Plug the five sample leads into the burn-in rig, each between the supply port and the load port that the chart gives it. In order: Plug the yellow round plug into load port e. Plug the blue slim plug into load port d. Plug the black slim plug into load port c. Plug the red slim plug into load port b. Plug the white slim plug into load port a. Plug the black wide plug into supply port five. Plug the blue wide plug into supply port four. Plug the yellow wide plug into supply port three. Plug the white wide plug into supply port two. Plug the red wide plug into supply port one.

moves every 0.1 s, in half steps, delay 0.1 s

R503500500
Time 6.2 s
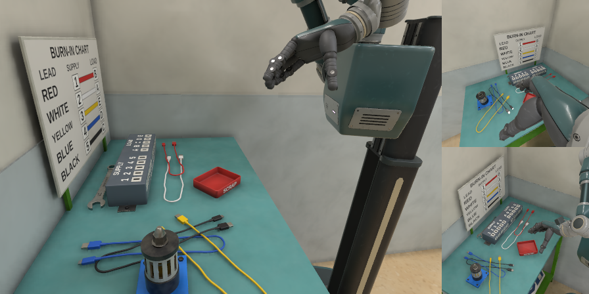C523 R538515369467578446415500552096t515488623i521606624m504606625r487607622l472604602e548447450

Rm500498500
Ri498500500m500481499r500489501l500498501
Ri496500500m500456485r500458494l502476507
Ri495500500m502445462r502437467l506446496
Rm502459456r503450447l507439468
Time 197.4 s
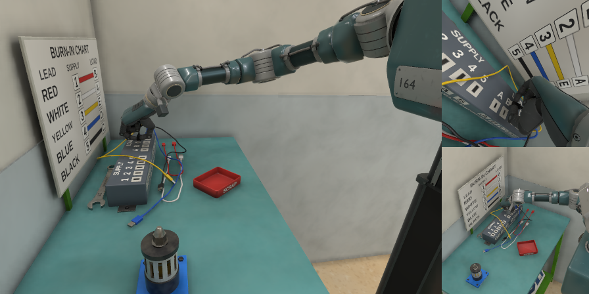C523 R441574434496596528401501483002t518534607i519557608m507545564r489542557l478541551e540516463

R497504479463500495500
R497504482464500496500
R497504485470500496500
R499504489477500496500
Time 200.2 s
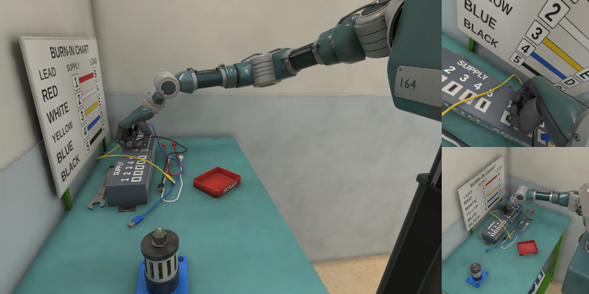C523 R439579428501600493402500483001t519534606i518557608m507543567r490541560l478540554e540519462

Rt499501500m500500502
R502506501l500499501
hold
hold
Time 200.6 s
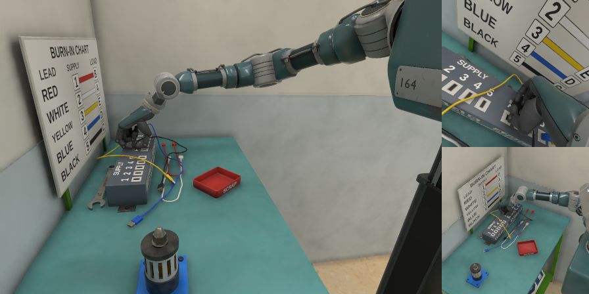C523 R439579428501600493402500483001t519534606i518557608m507543570r490541562l479540556e540520462

Rm500500501r500500501
hold
Rt499502500i500497499
Rt500505498i501495497m500501500r500500499
R502502501t500508497i502492496m500500497r500500497l501501498
hold
R502500501499500502500m500500497r500500497l501501498
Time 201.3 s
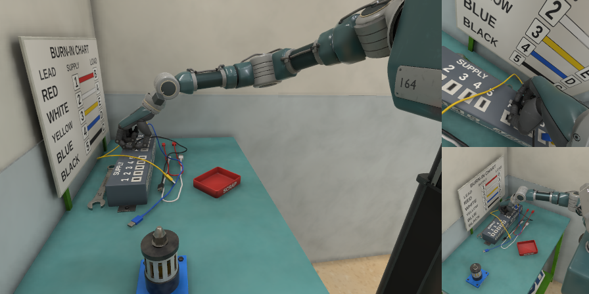C523 R439580428501600493402500483001t519534606i519557608m507543568r490541561l479540555e540520462

R503500500490500499500i501492496m500500497r500501497l500501498
R504502501481500497500m500500497l500500498
R503502503474500497500
R503502503470500496500t500508496m500501498r500501498l500501498
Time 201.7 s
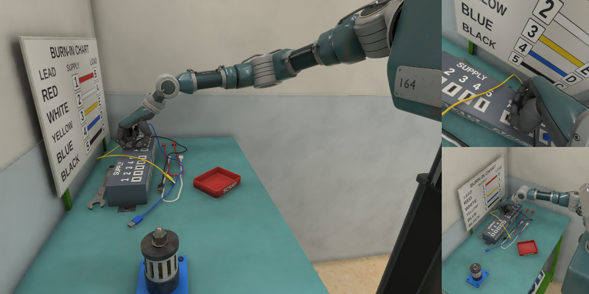C523 R439579428502599484402500483001t519534606i520557608m507543565r490542558l479541553e541520462

R503502500467500493500
R503502500465500495500e495512488
R503502500467500496500
R503502500471500497500
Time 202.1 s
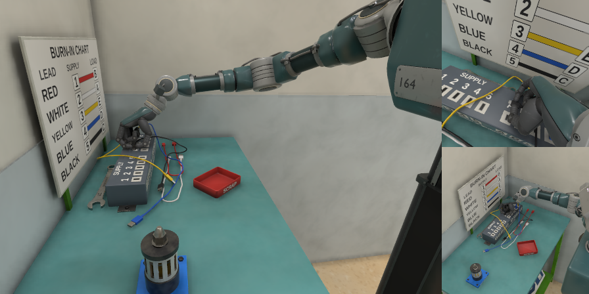C523 R439579428507591459402500483002t519534606i520557608m507544564r490543556l478542551e541523460

R504502498477500496500
R504502498484500497500
R504502498491500498500
hold
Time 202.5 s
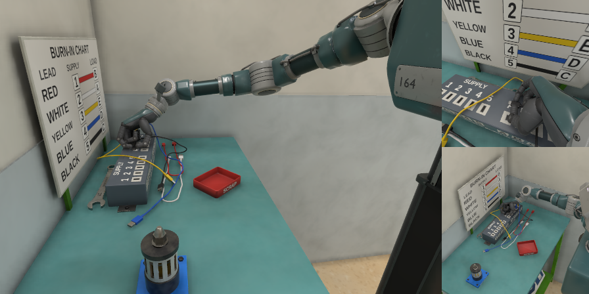C523 R439579427509585448402500483002t519534606i520557608m507544564r490543556l478542551e540525458

hold
R503498497t501509496i501491495m500501499r500501499
R503496497i501490495
R503490497i501490494
R504486498502500501500t501507497i500493496
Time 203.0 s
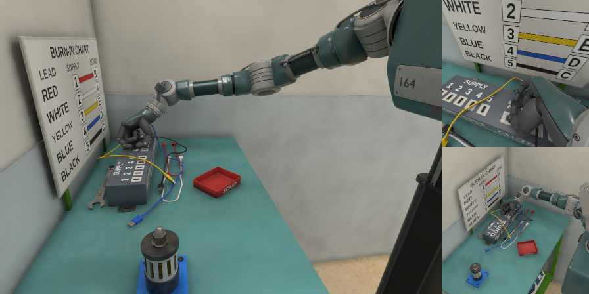C523 R439579427509585448402500483002t519534606i520557608m507545563r490543556l478542551e540525458

R506484502510500503500t500504498i499495497
R506486505520500504500
R506484508527500505500
R506482508535500505500m500499501r500500501
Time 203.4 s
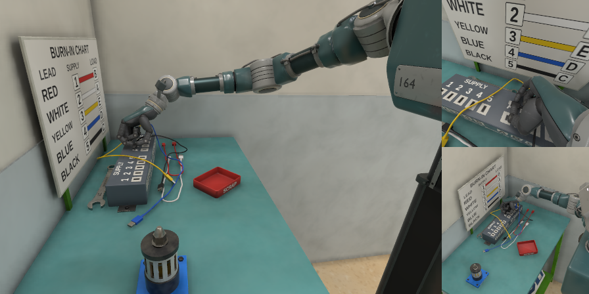C523 R440577428508589454402500482002t519534607i518557608m507545563r490543556l478542551e541523460

R508482509537500505500
R509484508537500505500
R509486508536500507500t500505498i501495497
R508490509536500507500t500506497i501494496r500500499
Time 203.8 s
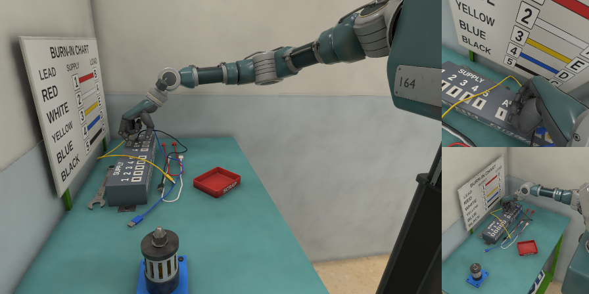C523 R441574431504597478402500483002t519534607i518556608m507544564r490543557l478542551e543517465

R508492512536500507500t500505498i501495497m500501499
R510496516537498505500i501496498
R511498517537498505500
R510500516536498507500
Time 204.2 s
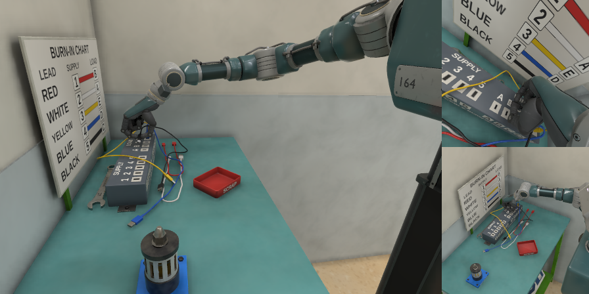C523 R442573436499600504402500482002t518533607i519556608m507545563r490543556l478542551e543514466

R510500516536500507500m500500501r499500500
R511502517536500507500
R511502517538498508500
R511502517537498505500e497500497
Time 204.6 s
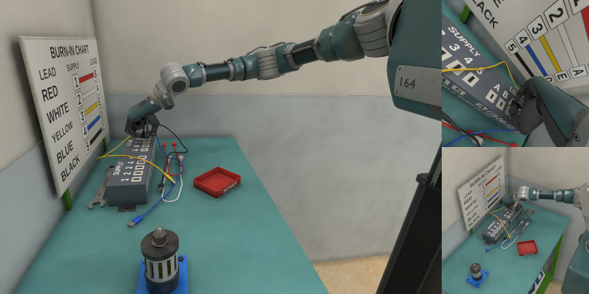C523 R443573441494595530402499482002t518533607i519556608m507545563r490543556l478542551e544514467

R510500516536500507500e495502496
R508502515533500507500e495504496
R508504512527498505500
R507500511522498502500
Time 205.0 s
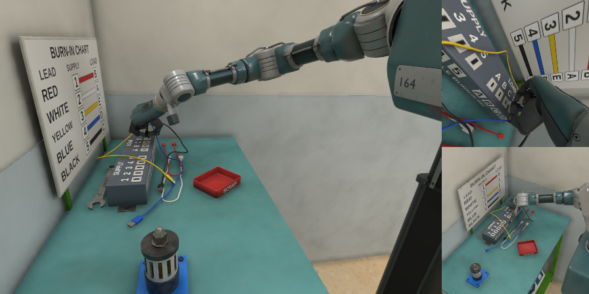C523 R445573445489584553402499481002t518533607i519556608m507545564r489543556l478542551e544515467

R505498504512500502500
hold
hold
hold
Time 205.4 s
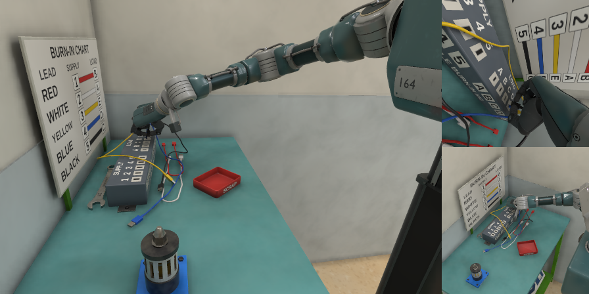C523 R445573447487578561402499480002t518533607i519556608m507545564r489543556l478542551e543515466

R505490494
R508480491
R512472489504496501500
R516472487507494501500
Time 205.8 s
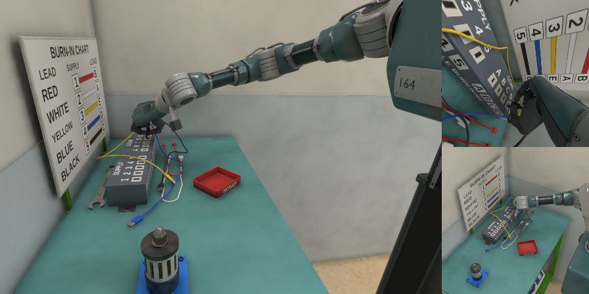C523 R446571446487578561402499480002t518533607i519556608m507545564r489543556l478542551e544515466

R517474486508492499500
R516476487507492501500
R511486491504496501500
R505494497
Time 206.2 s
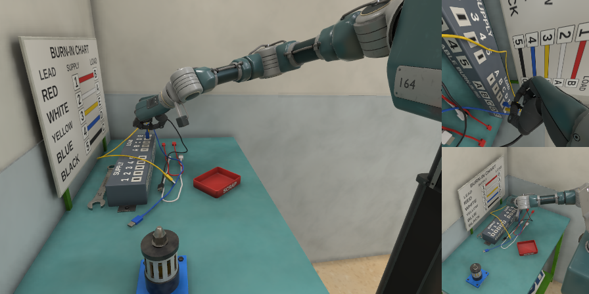C523 R449566444483575564403500474002t518533607i519556608m507545564r489543556l478542551e545513468

hold
hold
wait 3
R501496498
hold
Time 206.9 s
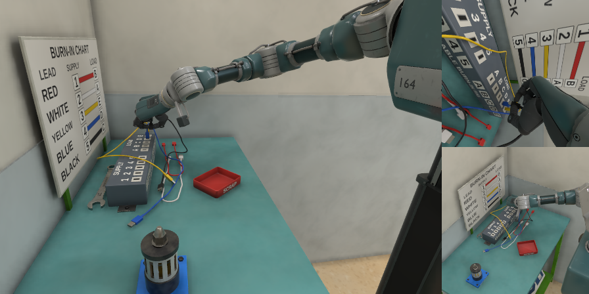C523 R449566444483575564403500475002t518533607i519556608m507545564r489543556l478542551e545513468

hold
hold
R508498499498490493500
R516498500493482484500
R526496501490476478500t501506497
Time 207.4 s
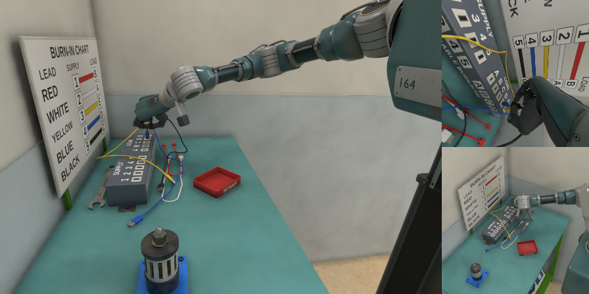C523 R449566444483576563405504470002t518533607i519556608m507545564r489543556l478542551e546511470

R534496500486474476500
R544496500488474474500
R550496503489474473500t501507496i501495497m500500499
R556498502492474472500t501508496i501494497
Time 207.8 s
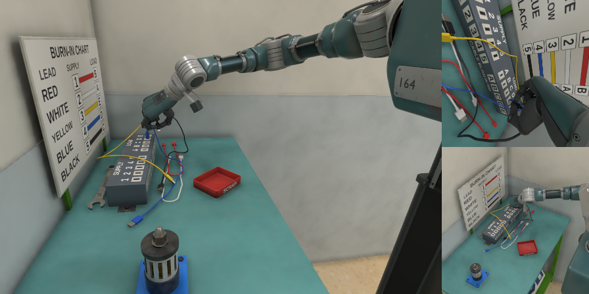C523 R457566444488583554414518453002t519534607i519556608m507545564r489543556l478542551e552505475

R558498502492474472500t501509495i501493496
R564498501490474471500t500510495i501492496
R570498501490474471500t500511494
R576498503492474472500
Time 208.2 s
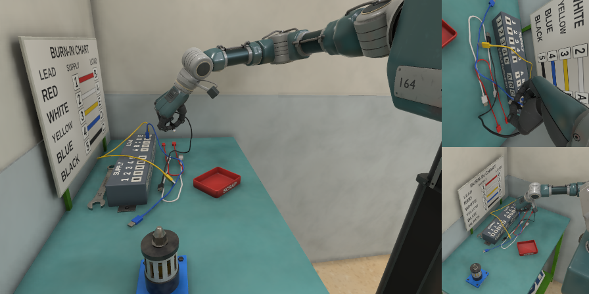C523 R470566445496588547429530436002t519534607i519556608m507545563r489543556l478542551e558500479

R580500504491472474500i502491495
R583500504489472475500
R586500504488472474500
R586500504488472474500
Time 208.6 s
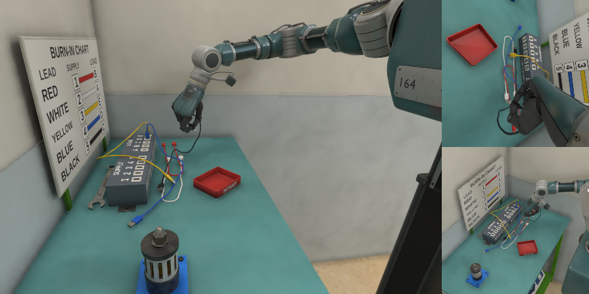C523 R487566445503591540450536421002t519534607i519556608m507545563r489543556l478542551e567495482

R584500505486472476500
R583502504484472476500
R580502504481472476500
R576502503480474478500
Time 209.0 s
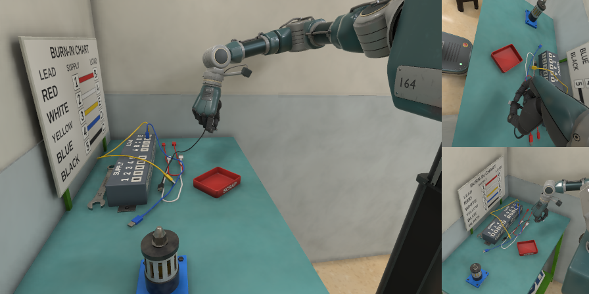C523 R502566446511594533471535411002t519534607i519556608m507545563r489543556l478542551e572491484

R573504503480474478500
R568512502480474478500
R563520503482474477500
R556530502482474477500
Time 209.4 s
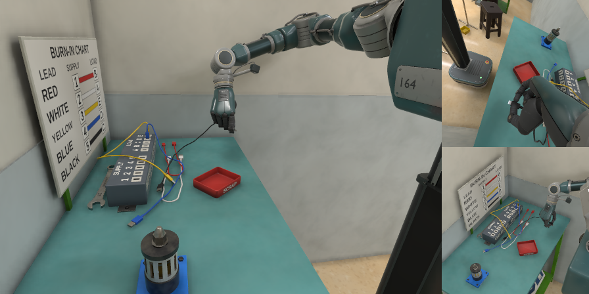C523 R517567447521595522494523403002t519534607i519556608m507545563r489543556l478542551e577487485

R551540501481474476500t500508496i500494497
R544552500482474475500t500505497i500496498
R537562500484474476500
R525570498487478481500
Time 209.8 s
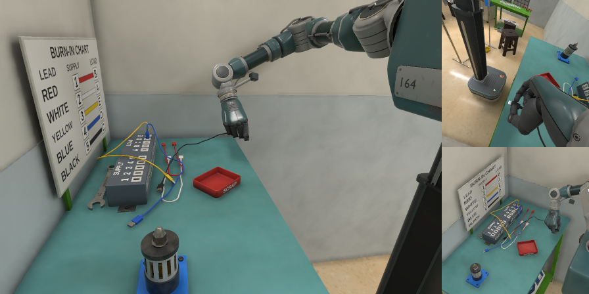C523 R528575447534593514515509402002t519534607i518557608m507545563r489543556l478542551e573492484

R515572497492484485500m500500501
R507560498e466536485
R504542498
R501520498
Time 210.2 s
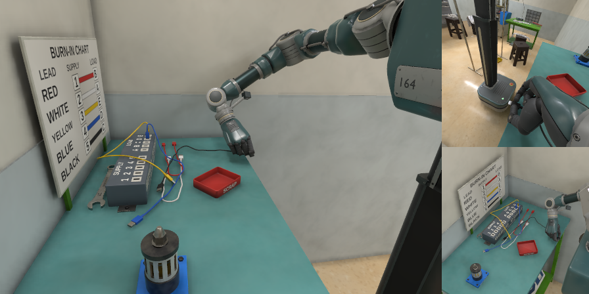C523 R532589447543590511527499404002t519534607i519557608m507545563r489543556l478542551e565502481

hold
hold
hold
R506500499500502500500
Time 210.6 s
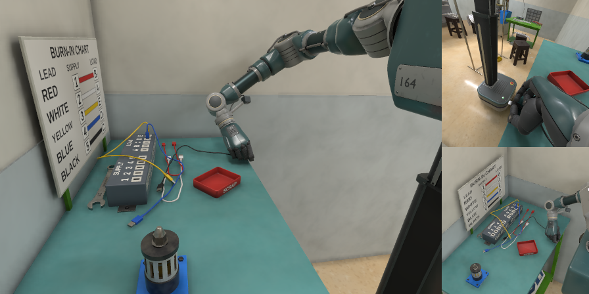C523 R532592447542590512527500404002t519534607i519557608m507545564r489543556l478542551e564502481

R510502501500506500500
R512504502500508500500
R510504501502506501500
R508504499502504501500
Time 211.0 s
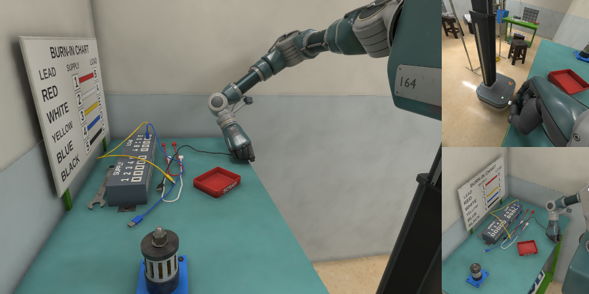C523 R533593447543590510523500403002t519534607i519557608m507545564r489543556l478542551e565502481

R504504498500502500500
hold
hold
hold
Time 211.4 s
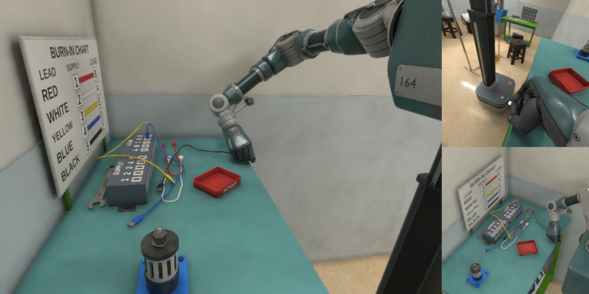C523 R534594447543590510522500403002t519534606i518557608m507545564r489543556l478542551e565502481

hold
hold
R501502498
hold
hold
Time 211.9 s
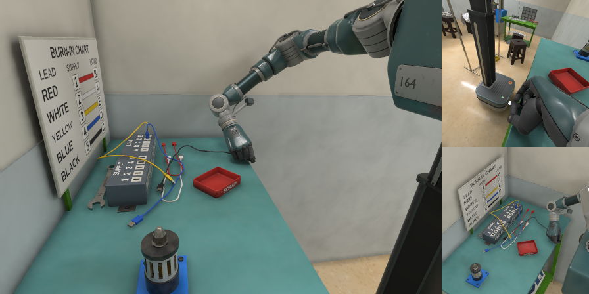C523 R534594447543590510522500403002t519534606i518557608m507545564r489543556l478542551e565502481

hold
Rt499506498i501494497
Rt499506497
Rt499504498i501496497m500499502r500500502l500499501
Rt499500499i500502498m500499506r500499503l501499503
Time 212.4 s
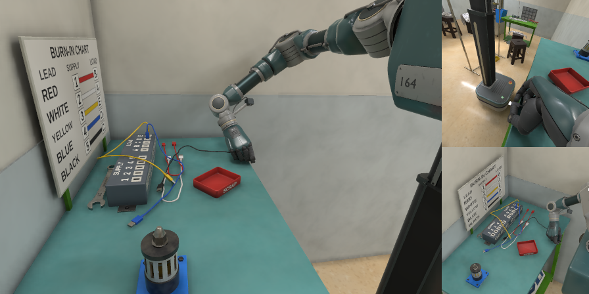C523 R534594447543590510522500403002t519534607i518557608m507545564r489543556l478542551e565502481

Rt499497501i499506499m500498508r501498508l501498507
Rt499496501i499506500m500499508r500498505
R503498497
Rt500499499r500500502l500500502
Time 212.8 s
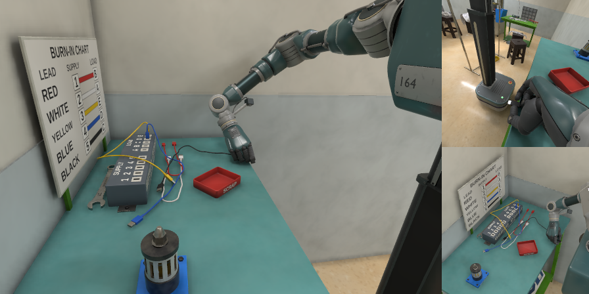C523 R534594447543590510522500403007t518531607i518563608m507543573r490541563l479539558e565502481

Rt500500499
Rr500500502
hold
Rr500499501
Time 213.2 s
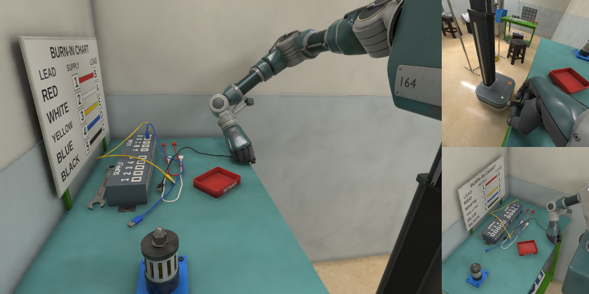C523 R534594447543590510522500403008t518531606i518563608m507543574r490541565l479539559e565502481

hold
hold
R501496498t500499500i500501500
R501492498
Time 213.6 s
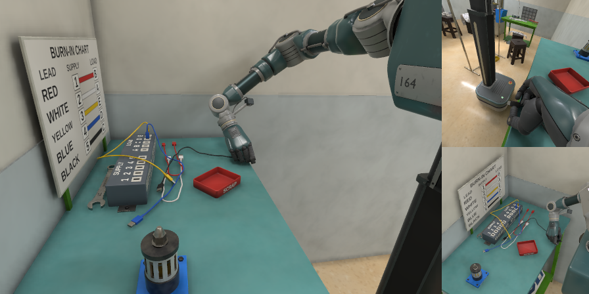C523 R534594447543590510522500403008t518530606i518563608m507543574r490540566l479539559e565502481

R501486498
R504480498
R504470498
R501462498
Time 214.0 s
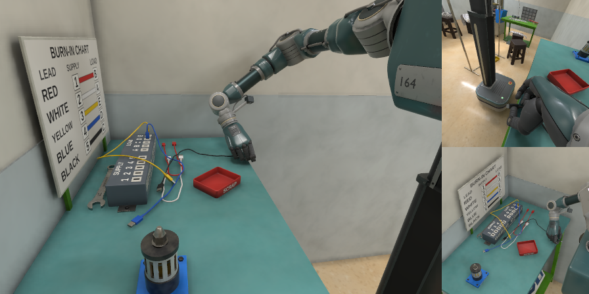C523 R534591447543590510522500403009t518530606i518564608m507543574r490540566l479539559e567500482

R500448500502502504500
R498438499505508507500
R488434498508516515500
R478438498513520522500
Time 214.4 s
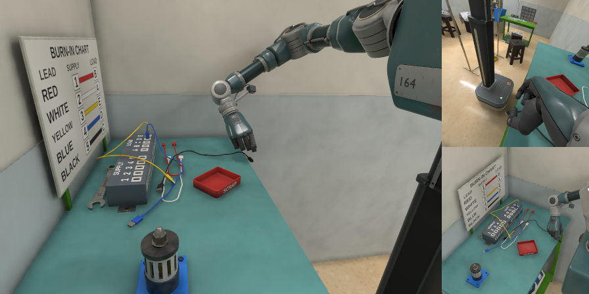C523 R533581447541591510520502402009t518530606i518564608m507543574r490540566l479539559e571494484

R469448497515524526500
R463456498516524524500
R454464498518524525500
R449472499519524524500
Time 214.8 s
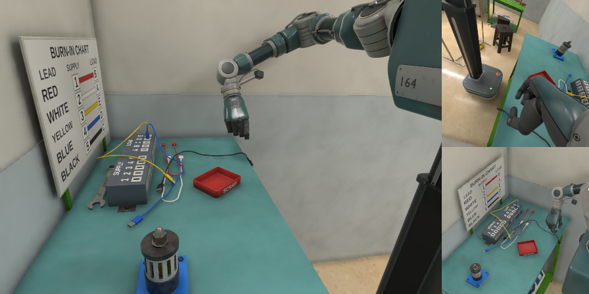C523 R525570447525595516500516401009t518530606i518564608m507543574r490540566l479539559e579485485

R444478495519524524500
R441482495519524524500
R439488496521524525500
R434494495522522524500
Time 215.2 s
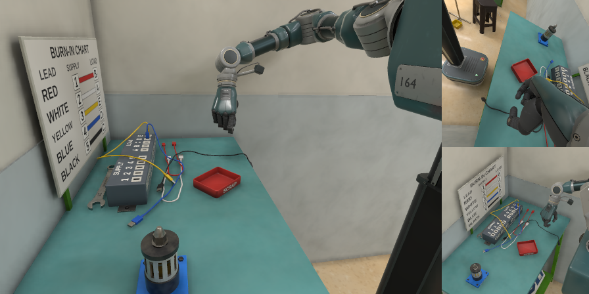C523 R512566447512596526479528406009t518530606i518564608m507543574r490540566l479539559e579485485

R429496495520522522500
R426498495519524524500
R426498495519524524500
R423498496518524525500
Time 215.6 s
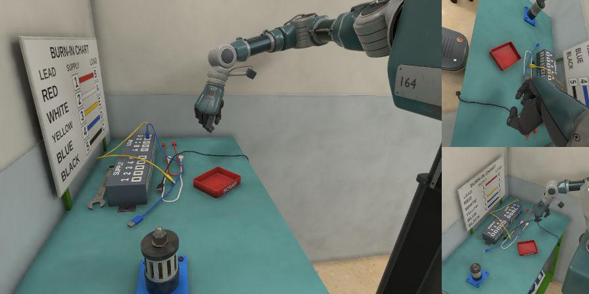C523 R498565447503593538461536415009t518530606i518564608m507543574r490540566l479539559e574489485

R423498496518524525500
R423500496517524527500
R423498496517524527500
R426498495515524528500e454526480
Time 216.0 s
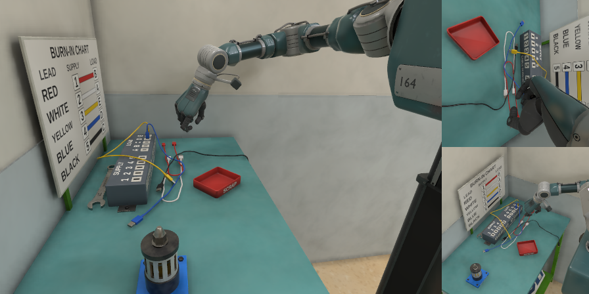C523 R481565447494587549440537428009t518530606i518564608m507543574r490540566l479539559e565496482

R431500495515524528500e455526478
R434500497515524528500
R440502497515522528500
R441502495515522528500
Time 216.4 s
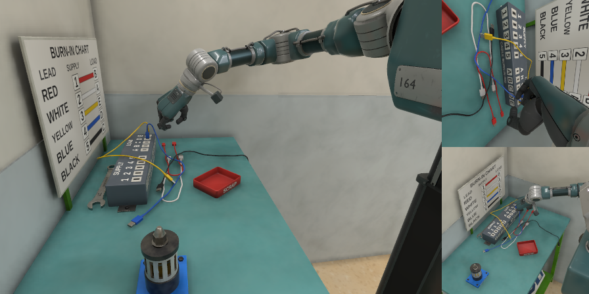C523 R465565447487579560422529444009t518530606i518564608m507543574r490540566l479539559e556503477

R446504496517524527500
R450504497517524527500
R456504497518524525500
R463504498518524525500
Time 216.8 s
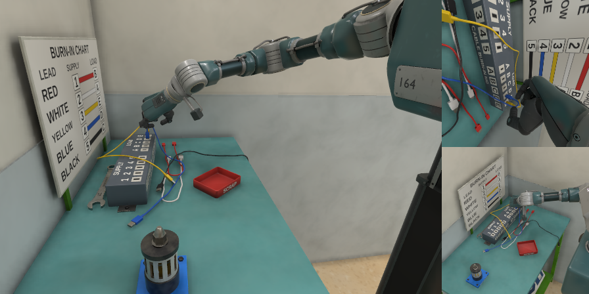C523 R451564447483568571408515463009t518530606i518564608m507543574r490540566l479539559e545512469

R470506498518522523500
R477506499517520520500
R488508498514516514500
R497508497511512512500
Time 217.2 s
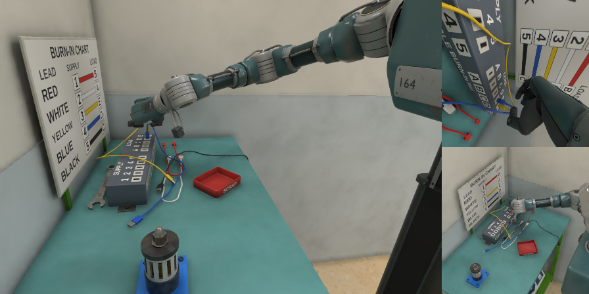C523 R445565447484558580403505478009t518530606i518564608m507543574r490540566l479539559e540517463

hold
hold
hold
hold
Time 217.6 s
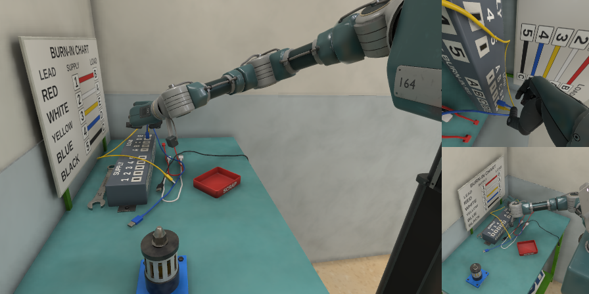C523 R444566447486553583401500483009t518530606i518564608m507543574r490540566l479539559e539520460

R502506507504500501500t500501500
R503514515509500502500t500503499i500497499
R503518518510500503500t500502500i500498500
R502516517509502502500t500503499i501497499
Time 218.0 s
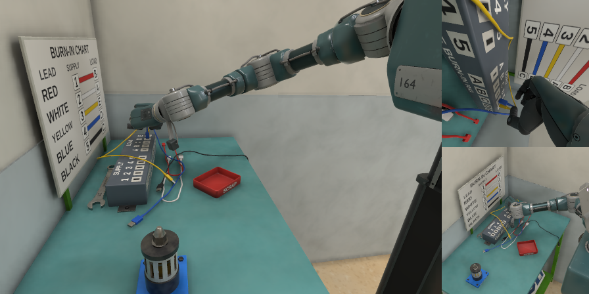C523 R444568449485550585401500483007t518531606i518563607m507543574r490540566l479539559e539520460

R503512513t500500501i500500501
R501508508503500500500
R501506508
R501506508
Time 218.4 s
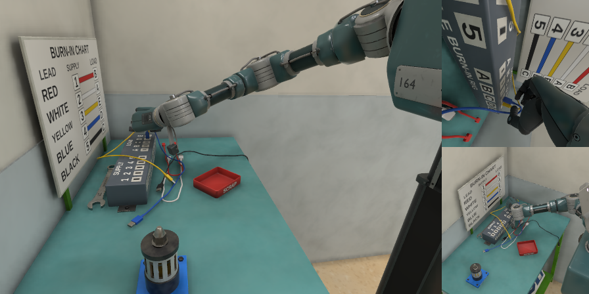C523 R444570452485547587401500483006t518532607i518562608m507543574r490540566l479539559e539521460

hold
hold
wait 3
R503496500
hold
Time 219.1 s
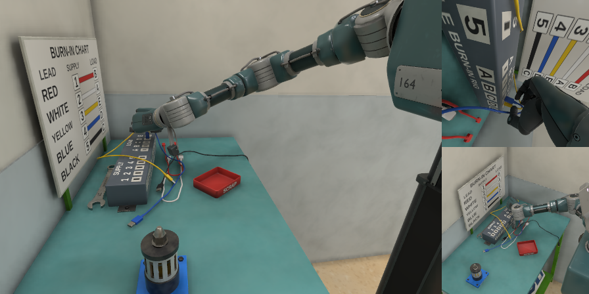C523 R444571453485547587401500483006t518532607i518562608m507543574r490540566l479539559e540522460

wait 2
Rt500505500i501495500
hold
Ri501494500
Ri500499500
